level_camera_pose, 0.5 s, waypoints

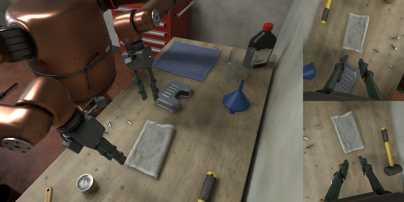R -164 492 257, 29 96 1, 86 -26 -44, 40. L -59 493 511, 16 95 -27, -88 26 40, 41. Camera 1533, -7 72 69, 99 10 0
R459623314529596501586474456040 L485623378516595473412526540041

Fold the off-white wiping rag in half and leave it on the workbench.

R459622314529596501586474456040 L485623378516595473412526541041
